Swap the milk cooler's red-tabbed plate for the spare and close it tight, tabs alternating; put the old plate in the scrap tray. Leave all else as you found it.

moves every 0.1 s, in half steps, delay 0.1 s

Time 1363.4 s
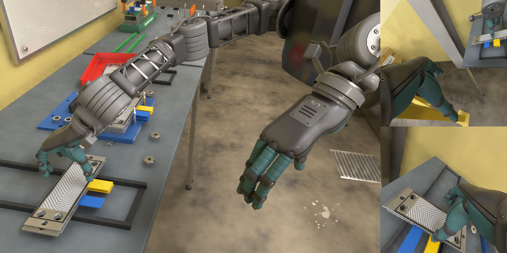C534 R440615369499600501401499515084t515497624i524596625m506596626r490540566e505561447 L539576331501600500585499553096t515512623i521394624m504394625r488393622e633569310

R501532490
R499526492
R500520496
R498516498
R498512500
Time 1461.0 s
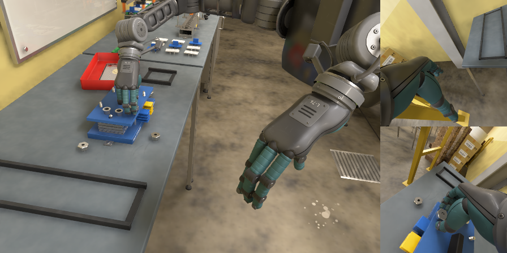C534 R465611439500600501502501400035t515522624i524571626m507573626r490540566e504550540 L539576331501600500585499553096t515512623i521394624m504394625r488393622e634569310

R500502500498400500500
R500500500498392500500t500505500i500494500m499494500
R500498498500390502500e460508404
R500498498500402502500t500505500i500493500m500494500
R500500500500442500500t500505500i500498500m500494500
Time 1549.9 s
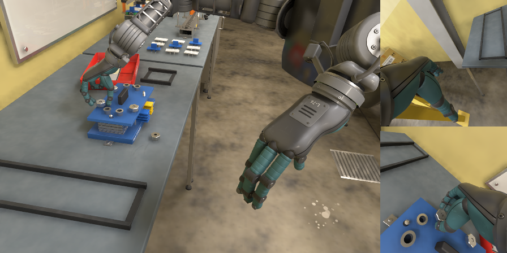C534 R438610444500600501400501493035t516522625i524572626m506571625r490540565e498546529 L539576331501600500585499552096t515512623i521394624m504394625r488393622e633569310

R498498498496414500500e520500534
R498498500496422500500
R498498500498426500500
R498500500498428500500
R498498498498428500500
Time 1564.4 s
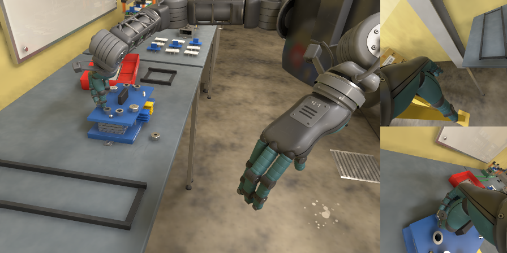C534 R439610443499600499452500587021t512528624i524564625m505563624r490543556e491555503 L539576331501600500585499553096t515512623i521394624m504394625r488393622e634569310

Rt507525492i498490497m500491497
R496498502502498498500t503511498i499496499m500496499
R500476502502494498500t500499500i500501500m500501500e498480502
R508452497500484498500t500497500i500503500m500503500e499476512
R533444488500460498500t499496500i500504500m500505500e505472538
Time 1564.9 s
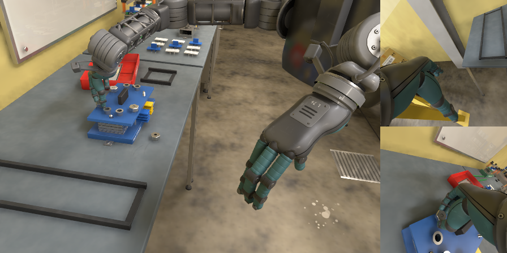C534 R439609443500600500451500587023t513526624i523565625m505564625r490543556e490554503 L539576331501600500585499553096t515512623i521394624m504394625r488393622e634569310

R562460479500438498500t500492500i500508500m500508500r500499504
R578480475500428500500t502495500m501507500r500498506
R578492475500424498500r500497507
R570498476500422498500r500499505
R566500476500422498500r500499504e514496553
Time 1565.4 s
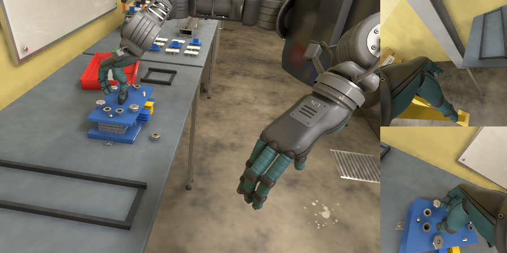C534 R454599438500600500413500550037t514520624i523573625m506572625r490541562e493550516 L539576331501600500585499552096t515512623i521394624m504394625r488393622e634569310

R566504476500424498500e518494550
R564506476498424498500e520498550
R562514479498424498500t501500500e522504550
R560526481498424498500e522506546
R556542481498422498500
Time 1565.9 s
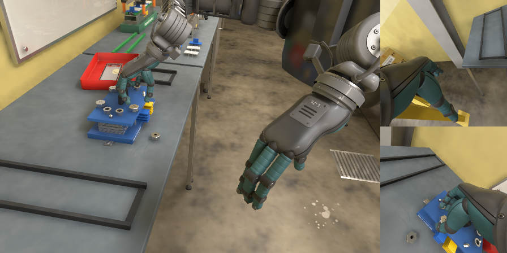C534 R471601432500600500402500480038t514520624i523573625m506573625r490540566e498549529 L539576331501600500585499552096t515512623i521394624m504394625r488393622e634569310

R548554482498424498500
R533564488498434498500
R517568494498446500500
R506556499498462500500
R500536500500478500500
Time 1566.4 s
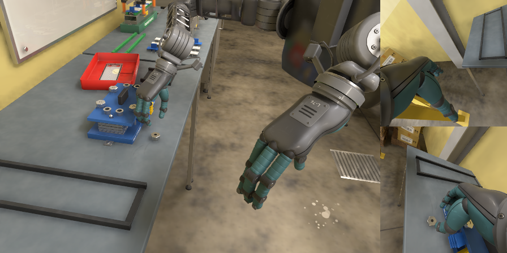C534 R481615428500600500433500426038t515520624i523573625m506573625r490540566e502554537 L539576331501600500585499553096t515512623i521394624m504394625r488393622e633569310

R498516500
hold
hold
hold
R500514502500516498500
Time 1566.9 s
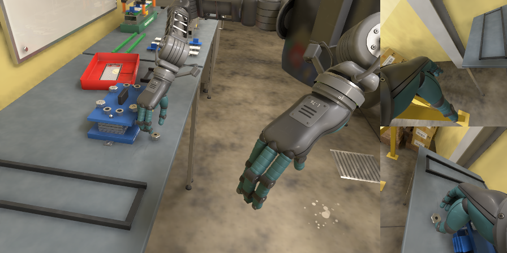C534 R482620428500600500440500420038t515520624i523573625m506573625r490540566e503555538 L539576331501600500585499552096t515512623i521394624m504394625r488393622e633569310

R500528502500532498500
R502536500500544500500
R502534498500548502500
R500528498500538502500e484510470
R500520500500524500500e491508479
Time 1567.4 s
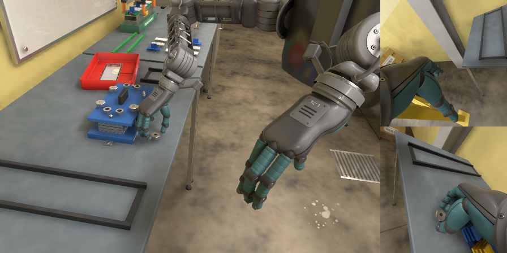C534 R482627428500600499418500443038t515520624i523573625m506573625r490540566e501559533 L539576331501600500585499553096t515512623i521394624m504394625r488393622e633569310

R498510502500512500500e497506490
Re500504496
hold
Rm500501501
R500502502
R500500502i500501501
R500496502t500504501i500496501m500496501
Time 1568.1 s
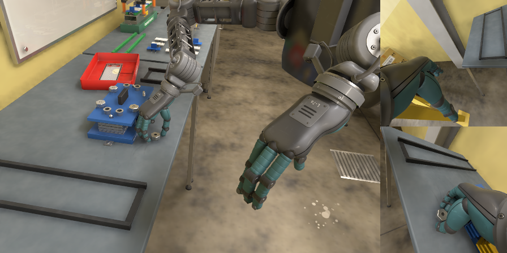C534 R482628428500600499414499450037t515520624i523573625m506573625r490540566e499560531 L539576331501600500585499553096t515512623i521394624m504394625r488393622e634569310

R500496502t500504500i500495500
Rt500505500i500493500m500494500
Rt500505500i500493500m500494500
Ri500494500m500494500
Rt500499500i500498499m500494499
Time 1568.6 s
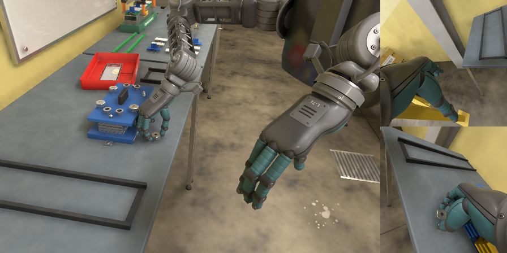C534 R482628428500600499414500450027t515525624i524567626m506567626r490540566e499559531 L539576331501600500585499553096t515512623i521394624m504394625r488393622e634569310

Rm500494499
R500496500502498500500t500503499i500497499m500499499
R500474500500490500500t501511498i500495499m500498499
R500446500500476500500t501516497i499493499m500497499r500500497
R498428502500454500500t501514497i499493498m500495498
